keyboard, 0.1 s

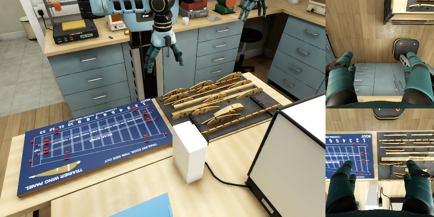R -7 388 701, 0 100 0, 93 0 38, 112, tips 19 -66 131, 19 66 131, -19 66 131, -19 -66 131. L 479 372 1173, 0 100 0, -93 0 -38, 112, tips 19 66 131, 19 -66 131, -19 -66 131, -19 66 131. Base. Camera 1482, -2 66 75, 100 3 0

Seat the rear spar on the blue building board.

R> f1
